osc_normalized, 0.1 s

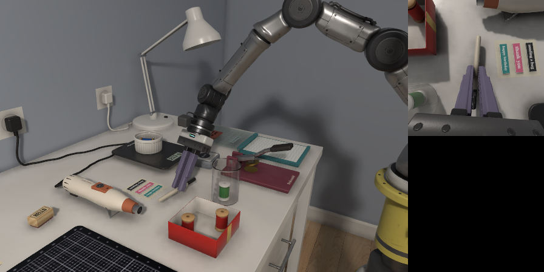R 511 183 27, 8 51 -86, 99 -15 0, 9. Camera 125 757 432, 45 -81 -37, -87 -49 3

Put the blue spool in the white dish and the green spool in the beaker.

[-0.017, -0.001, -0.013, -0.001, 0.000, 0.098, 0.84]
